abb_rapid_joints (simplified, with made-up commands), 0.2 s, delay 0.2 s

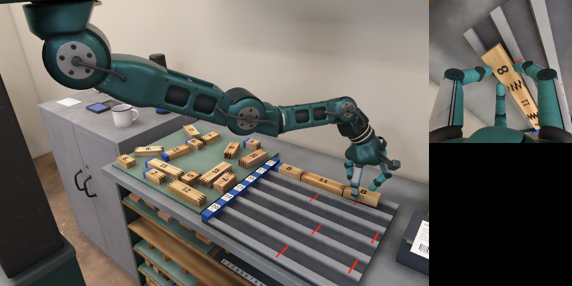R joints 32 57 32 -25 -51 -143, 604 -368 49, 4 -6 -100, -51 86 -7, 40, tips 0 -26 149, 30 17 153, -21 12 150. Torso joints 698. Base. Camera -181 -561 579, 64 61 -46, 67 -74 -5
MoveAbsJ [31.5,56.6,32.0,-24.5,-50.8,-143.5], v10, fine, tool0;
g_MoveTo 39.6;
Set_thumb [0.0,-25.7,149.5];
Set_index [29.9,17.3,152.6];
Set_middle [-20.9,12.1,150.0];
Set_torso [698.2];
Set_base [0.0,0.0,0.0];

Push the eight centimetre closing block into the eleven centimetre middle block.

MoveAbsJ [29.4,51.1,42.1,-24.2,-56.5,-143.7], v300, fine, tool0;
g_MoveTo 24.4;
Set_thumb [0.0,-25.4,150.4];
Set_index [17.1,9.8,148.9];
Set_middle [-16.7,9.8,148.7];
